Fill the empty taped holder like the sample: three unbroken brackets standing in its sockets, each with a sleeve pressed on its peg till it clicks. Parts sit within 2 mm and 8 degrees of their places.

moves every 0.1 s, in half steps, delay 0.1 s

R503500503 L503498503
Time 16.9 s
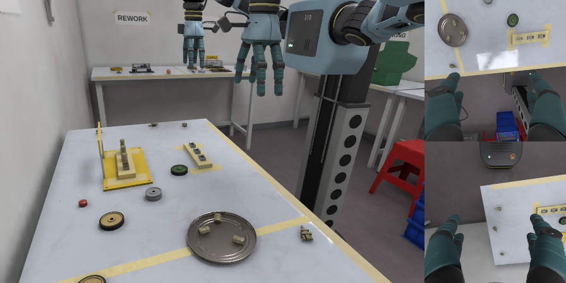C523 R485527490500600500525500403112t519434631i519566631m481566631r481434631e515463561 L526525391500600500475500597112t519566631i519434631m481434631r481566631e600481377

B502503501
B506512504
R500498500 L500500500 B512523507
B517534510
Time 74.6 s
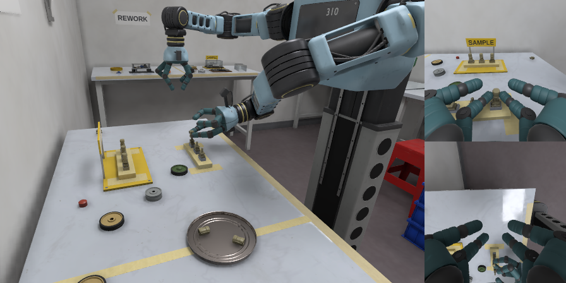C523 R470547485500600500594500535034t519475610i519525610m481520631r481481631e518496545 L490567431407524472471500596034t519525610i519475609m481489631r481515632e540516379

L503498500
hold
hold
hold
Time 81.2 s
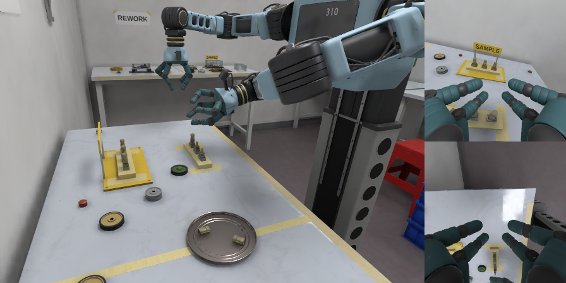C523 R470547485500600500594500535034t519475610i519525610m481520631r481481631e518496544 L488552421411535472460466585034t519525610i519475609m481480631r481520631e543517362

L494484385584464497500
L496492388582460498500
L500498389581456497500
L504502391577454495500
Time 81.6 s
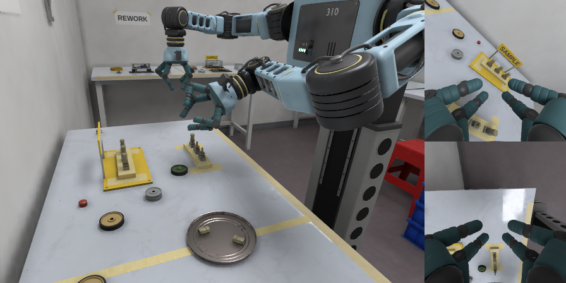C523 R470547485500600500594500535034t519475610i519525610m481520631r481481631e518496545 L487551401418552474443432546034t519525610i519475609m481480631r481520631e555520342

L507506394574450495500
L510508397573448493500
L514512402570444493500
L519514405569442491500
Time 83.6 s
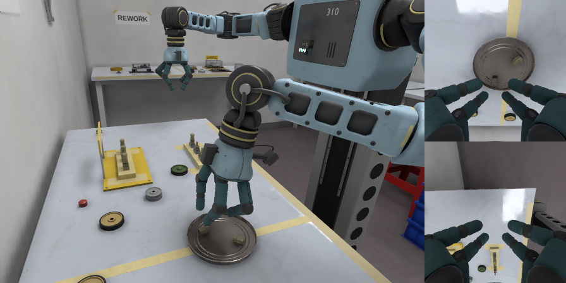C523 R470547485500600500594500535034t519475610i519525610m481520631r481481631e518496545 L504574343478597492536501407034t519525610i519475609m481480631r481520631e589529325

L503500500500500500500
hold
hold
L504512502498498501500
L505524503
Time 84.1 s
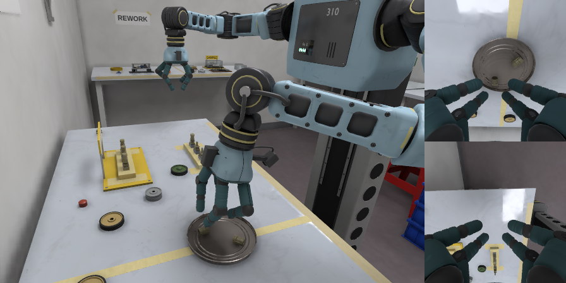C523 R470547485500600500594500535034t519475610i519525610m481520631r481481631e518496545 L505574344478597492536501407034t519525610i519475609m481480631r481520631e590529325

L505534503498498501500
L503534503
L503528500
L503522500
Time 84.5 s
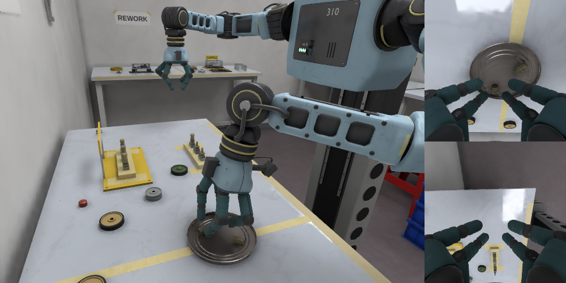C523 R470547485500600500594500535034t519475610i519525610m481520631r481481631e518496545 L505580344478597491537500407034t519525610i519475609m481480631r481520631e590531326

L503514500
L503510500
hold
hold
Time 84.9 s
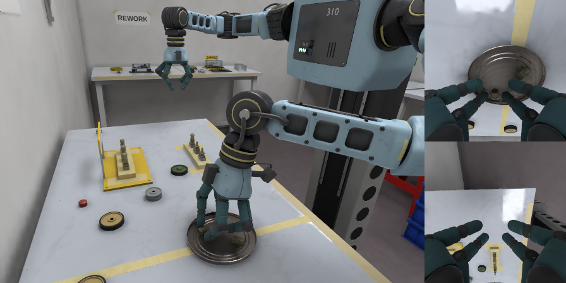C523 R470547485500600500594500535034t519475610i519525610m481520631r481481631e518496545 L505582344477597491537500407034t519525610i519475609m481480631r481519631e591531326

L502498499
L502496499
hold
hold
hold
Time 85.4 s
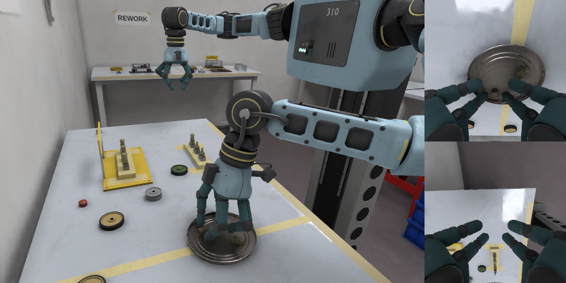C523 R470547485500600500594500535034t519475610i519525610m481520631r481481631e518496545 L505582344478597491537500407034t519525610i519475609m481480631r481520631e591531326

Lm500502501r500498501
hold
Lm500502501
Lm500503500r500497500
Lm500503500r500496500
Lm500504500
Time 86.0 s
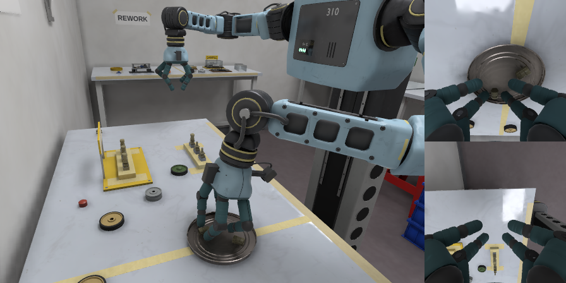C523 R470547485500600500594500535034t519475610i519525610m481520631r481481631e518496545 L505582344478597491537500407034t519525610i519475609m481483632r481517632e591531326

Lm500504500r500496500
Lm500504499r500496499
Lm500504499
Lm500505499r500496499
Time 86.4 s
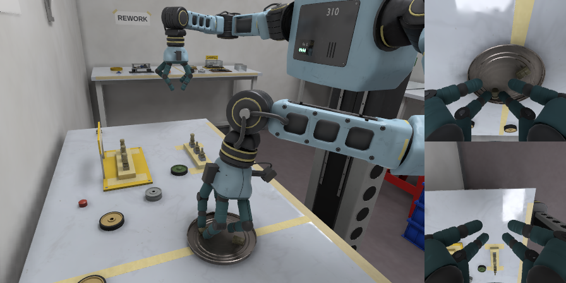C523 R470547485500600500594500535034t519475610i519525610m481520631r481481631e518496545 L505582344478597491537500407034t519525610i519475609m481487632r481513632e591531326

Lr500495499
hold
Lm500505498
Lm500506498r500494498
hold
hold
L500500500
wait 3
L501488502
L500474503
L498450510
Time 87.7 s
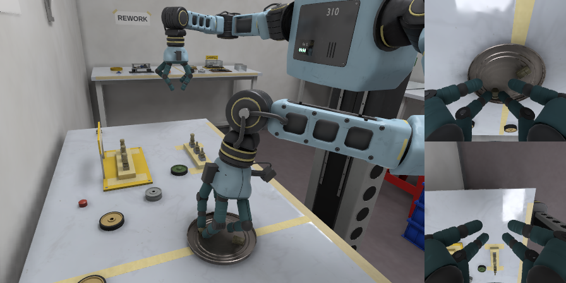C523 R470547485500600500594500535034t519475610i519525610m481520631r481481631e518496545 L505581344477597491537500407034t519525610i519475609m481487632r481513632e590531326

L497432524501496502500
L490422550505472512500
L486422573508444525500
L480434588513424534500
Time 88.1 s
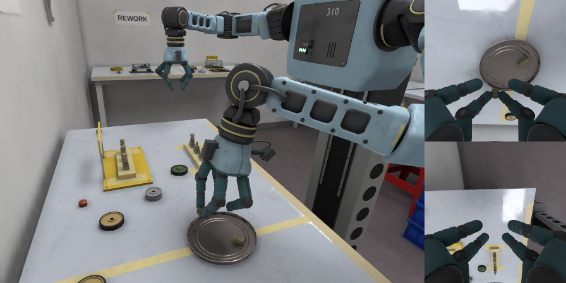C523 R470547485500600500594500535034t519475610i519525610m481520631r481481631e518496545 L503569350474596490546503411034t519525610i519475609m481487632r481513632e586531327

L481446592517418538500
L480460593522418542500
L480466591526420543500
L482472589530422545500
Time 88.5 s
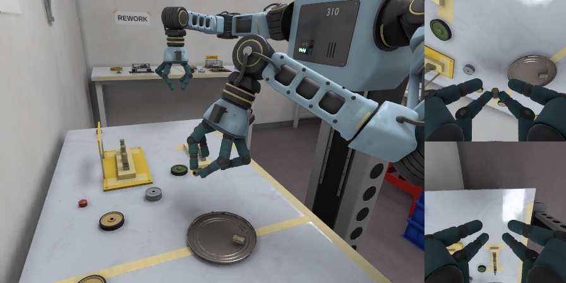C523 R470547485500600500594500535034t519475610i519525610m481520631r481481631e518496545 L499560366459590483579526445034t519525610i519475609m481487632r481513632e580538336

L485476587532424547500
L486482585536428548500
L489482583539430548500
L491484582543432550500
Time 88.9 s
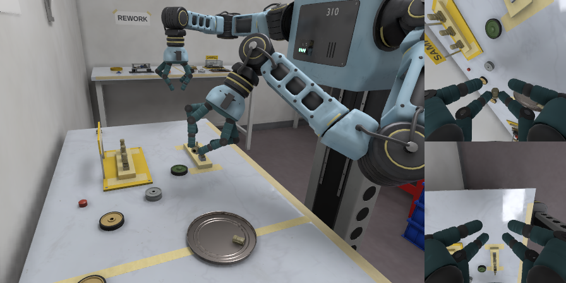C523 R470547485500600500594500535034t519475610i519525610m481520631r481481631e518496545 L495556382444579477582556493034t519525610i519475609m481487632r481513632e577547351

L494486579544434552500
L497490576547438552500
L498492575550442555500
L501494572552444555500
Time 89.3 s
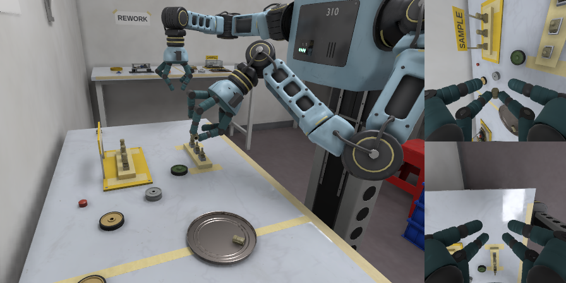C523 R470547485500600500594500535034t519475610i519525610m481520631r481481631e518496544 L493553396431567472555573541034t519525610i519475609m481487632r481513632e579554366

L506496571555448555500
L509500569556452557500
L510504565559454557500e542514556
L512508561561458559500e542510546
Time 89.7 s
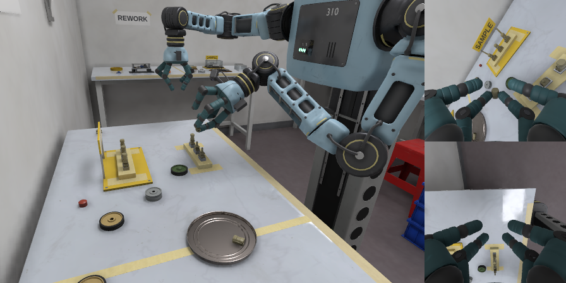C523 R470547485500600500594500535034t519475610i519525610m481520631r481481631e518496544 L493553409420551468511564576034t519525610i519475609m481487632r481513632e587558379

L514514556562462557500e538508539
L513520549562468557500e536506530
L511526541559472554500e529504522
L506530526550480547500
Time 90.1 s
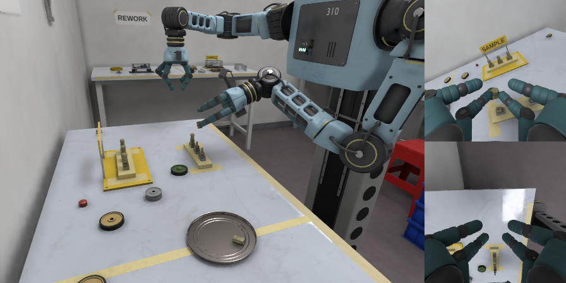C523 R470547485500600500594500535034t519475610i519525610m481520631r481481631e518496544 L495555419413534465474528592034t519525610i519475609m481487632r481513632e593559385

L503532516538486536500
L498530504522492520500
L496524498
L493516495504500502500
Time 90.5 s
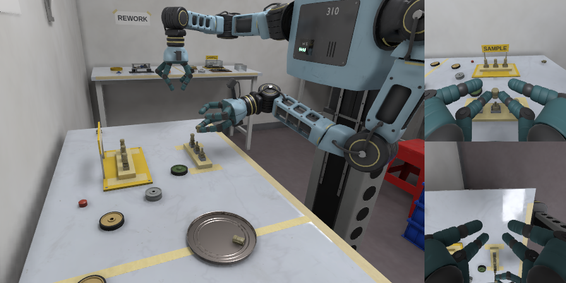C523 R470547485500600500594500535034t519475610i519525610m481520631r481481631e518496544 L495560422410524463463502593034t519525610i519475609m481487632r481513632e595560386

L496510495
L497506497
L500502497
hold
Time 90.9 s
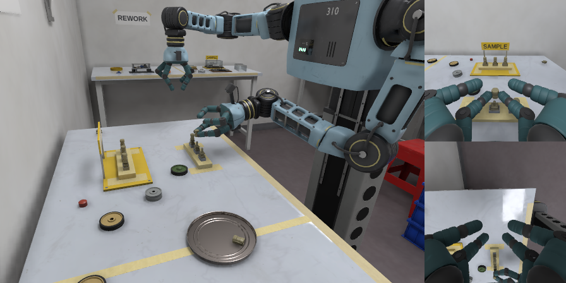C523 R470547485500600500594500535034t519475610i519525610m481520631r481481631e518496544 L494562421410524464463501593034t519525610i519475609m481487632r481513632e595560385

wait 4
L503498497
hold
hold
hold
L506506500
L508514501
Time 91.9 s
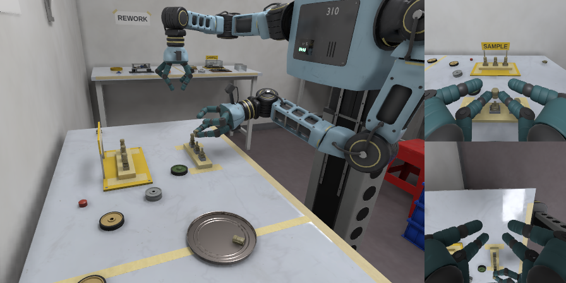C523 R470547485500600500594500535034t519475610i519525610m481520631r481481631e518496544 L494563421410524464463501593034t519525610i519475609m481487632r481513632e595560385

L507518499
L504516499
L502510499
L499506498
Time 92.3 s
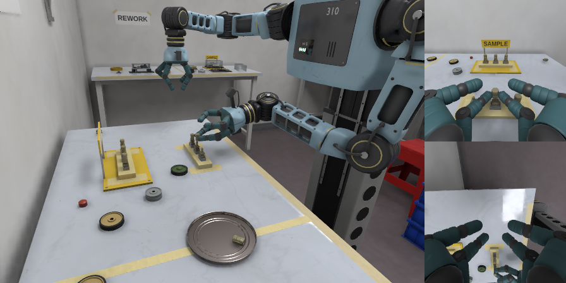C523 R470547485500600500594500535034t519475610i519525610m481520631r481481631e518496544 L495566421410524464463501593034t519525610i519475609m481487632r481513632e596560385

L499504498
L499504498
L500504497
hold
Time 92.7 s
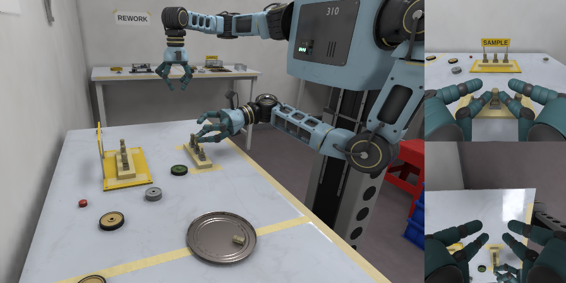C523 R470547485500600500594500535034t519475610i519525610m481520631r481481631e518496544 L494567421410524464463501593034t519525610i519475609m481487632r481513632e595560385

hold
L503500500
hold
hold
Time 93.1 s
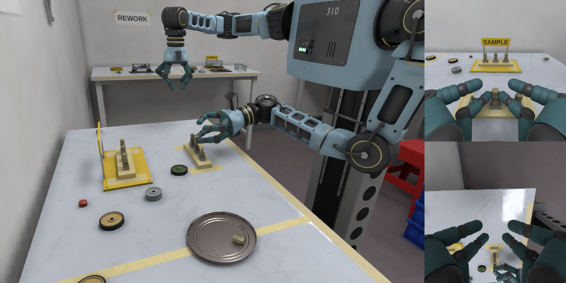C523 R470547485500600500594500535034t519475610i519525610m481520631r481481631e518496544 L494567421410524464463501593034t519525610i519475609m481487632r481513632e595560385

hold
L502502499
L503506497
L503510497
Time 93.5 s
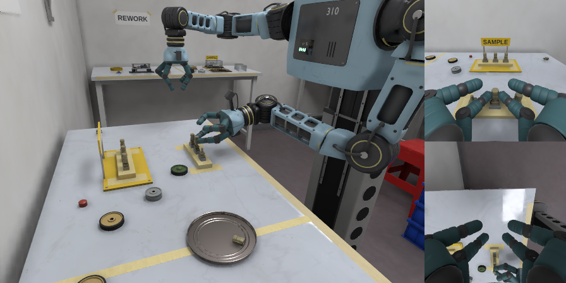C523 R470547485500600500594500535034t519475610i519525610m481520631r481481631e518496544 L494567421410524464463501593034t519525610i519475609m481487632r481513632e595560385

L504512499
L503512500
L503508500
L502504499
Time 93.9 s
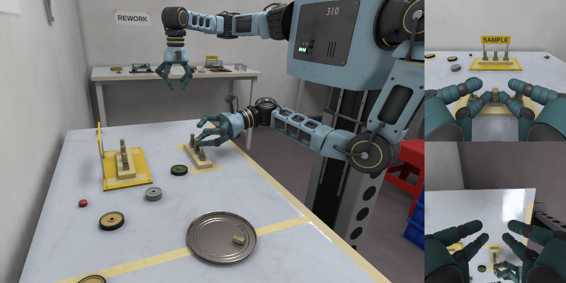C523 R470547485500600500594500535034t519475610i519525610m481520631r481481631e518496544 L494569421410524464463501593034t519525610i519475609m481487632r481513632e596560385

L502504499
hold
Lm500502499r500498499
hold
Lm500498499r500502499
hold
Lm500498499r500502499
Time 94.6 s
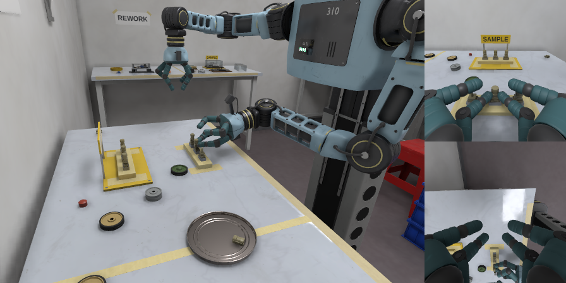C523 R470547485500600500594500535034t519475610i519525610m481520631r481481631e518496544 L494570421410525464463501593034t519525610i519475609m481487631r481513631e596560385

L502498499m500497500r500503500
Lm500496501r500504501
Lm500495501r500505501
hold
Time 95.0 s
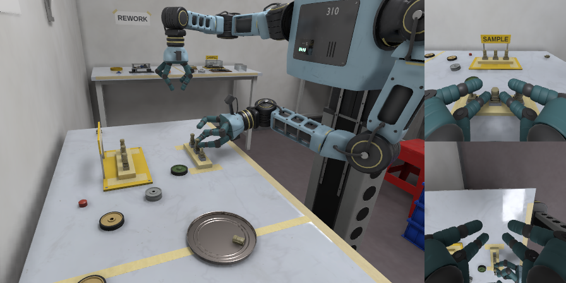C523 R470547485500600500594500535034t519475610i519525610m481520631r481481631e518496544 L494570421410524464463501593034t519525610i519475609m481484631r481516631e595560385

Lm500497500r500503500
hold
hold
L503484500
L504470499
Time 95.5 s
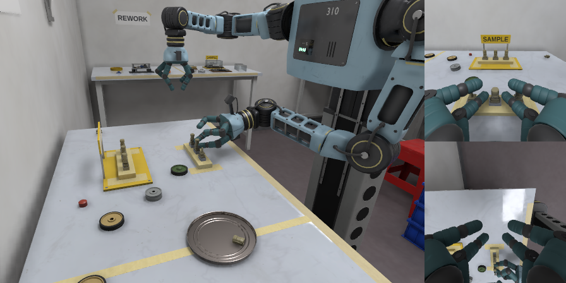C523 R470547485500600500594500535034t519475610i519525610m481520631r481481631e518496544 L494569421410524464463501593034t519525610i519475609m481481631r481519631e596560385

L505464493
L508470488
L513482478
L515492471e509502474
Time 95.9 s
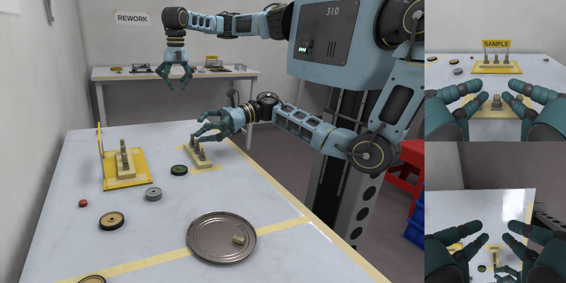C523 R470547485500600500594500535034t519475610i519525610m481520631r481481631e518496544 L495564419410525464463501593034t519525610i519475609m481481631r481519631e597560384

L512502477
L508506488
L505510496
L503512500
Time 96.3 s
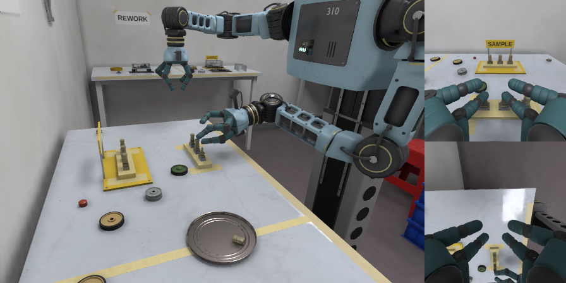C523 R470547485500600500594500535034t519475610i519525610m481520631r481481631e518496544 L496565416410524464463501593034t519525610i519475609m481481631r481519631e598560381

L503514500
L504520499r500501500
L503526497
L503532497
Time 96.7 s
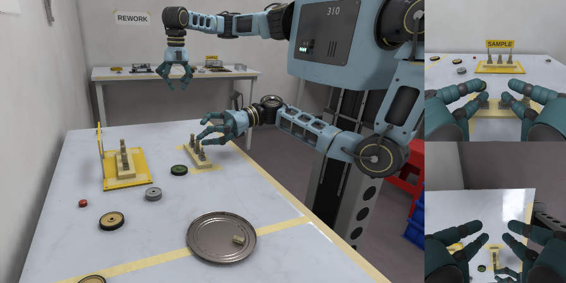C523 R470547485500600500594500535034t519475610i519525610m481520631r481481631e518496544 L496566417409523464463499593034t519525610i519475609m481481631r481519630e598560380

hold
hold
hold
Lr500500501
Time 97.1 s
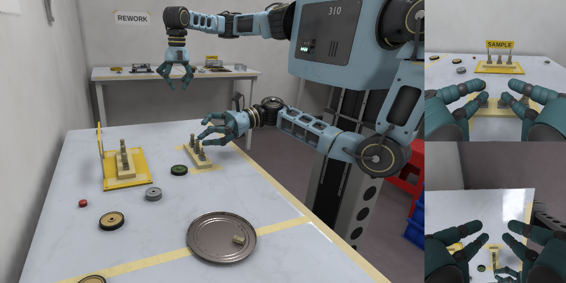C523 R471547485500600500594501535034t519475610i519525610m481520631r481481631e518496544 L497566417409522464463498593034t519525610i519475609m481481631r481518630e598560380

hold
L499526496
L500502497496500495500
L503476497499500498500r500501501
L498452488
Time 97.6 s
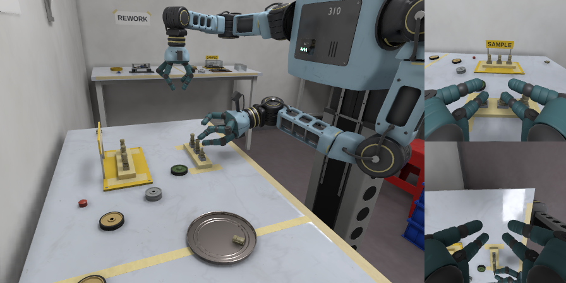C523 R471547485500600500594500535034t519475610i519525610m481520631r481481631e518496544 L497566417409522464463498593034t519525610i519475609m481481631r481518630e599560380

L494432474498500494500
L477430446495500478500e475496492
L457434416492500462500e453492491
L440446393490502451500e431488490
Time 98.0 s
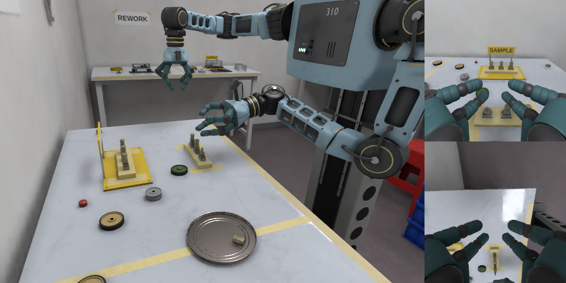C523 R470547485500600500594500535034t519475610i519525610m481520631r481481631e518496544 L494555411411529464463502593034t519525610i519475609m481481631r481519631e595560379

L437456383490504445500e420482489
L443468375489508441500e411476481
L451476371491510437500e407466474
L464486365493514433500e406458464
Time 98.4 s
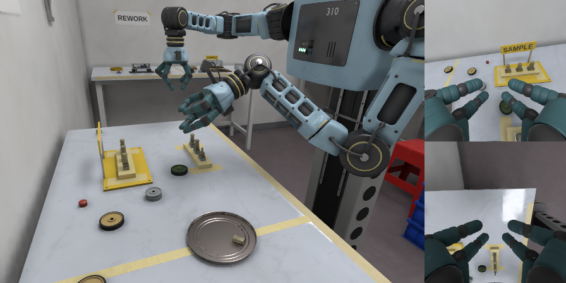C523 R470547485500600500594500535034t519475610i519525610m481520631r481481631e518496544 L483548389425555463470521593034t519525610i519475609m481481631r481519631e580556376

L480496365494518429500e411450455
L505508367498522423500e425450446
L527516374500524423500e442450441
L541520397504522434500
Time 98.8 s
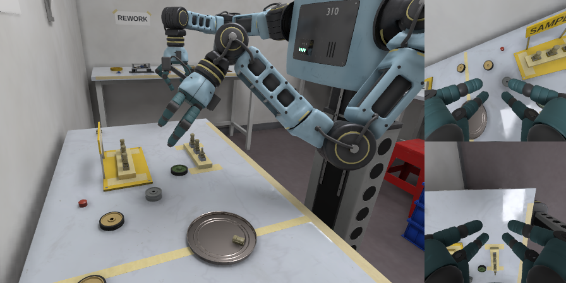C523 R470547485500600500594500535034t519475610i519525610m481520631r481481631e518496545 L480549365453582468493532594034t519525610i519475609m481481631r481519631e566547367

L543520424506522448500e485460421
L552524440506520455500e505436364
L561532442506518455500e521422346
L579544438510516450500e532422365
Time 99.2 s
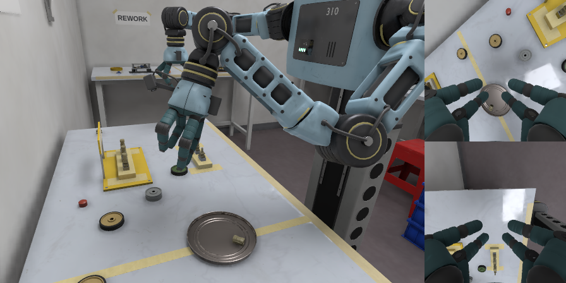C523 R470547485500600500594500535034t519475610i519525610m481520631r481481631e518496545 L489554352479595475517528594034t519525610i519475609m481481631r481519631e566538347

L593558439516520445500e538438399
L594564446519522445500e537450426
L581568460521520451500e528462450
L560562472517516462500e517470467
